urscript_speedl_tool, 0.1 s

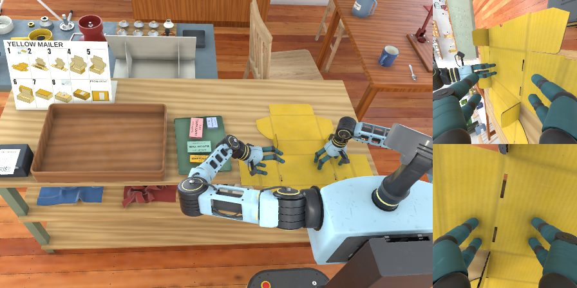R 560 1258 890, 0 100 -1, -96 0 -27, 80, tips 19 -48 132, 19 49 131, -19 48 131, -19 -47 131. L 298 1182 818, 84 54 7, -53 84 -4, 80, tips 19 48 131, 19 -48 131, -19 -48 131, -19 48 131. Base. Camera 1275, 5 79 61, 100 -7 0

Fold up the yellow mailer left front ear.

speedl(in_tool([0.001, 0.005, 0.005, 0.00, 0.00, 0.00]), a=5) # right
rq_move(71) # right
set_thumb([0.000, 0.000, 0.000]) # right
set_index([0.000, 0.000, 0.000]) # right
set_middle([0.000, 0.000, 0.000]) # right
set_ring([0.000, 0.000, 0.000]) # right
speedl(in_tool([0.188, 0.035, -0.039, 0.00, 0.00, 0.00]), a=5) # left
rq_move(73) # left
set_thumb([0.000, 0.000, 0.000]) # left
set_index([0.000, 0.000, 0.000]) # left
set_middle([0.000, 0.000, 0.000]) # left
set_ring([0.000, 0.000, 0.000]) # left
set_base([0.000, 0.000, 0.00])
